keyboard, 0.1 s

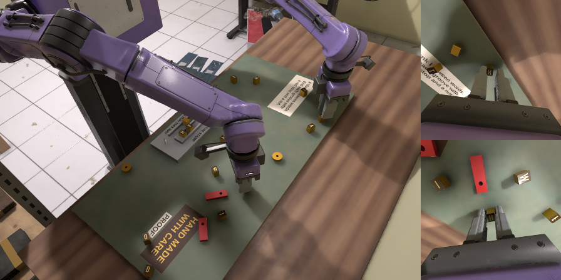R 26 653 414, 0 100 0, -22 0 97, 20. L 267 632 622, 0 100 0, 11 0 -99, 19. Camera 687, -6 76 65, 100 8 0

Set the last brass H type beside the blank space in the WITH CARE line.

R> x14
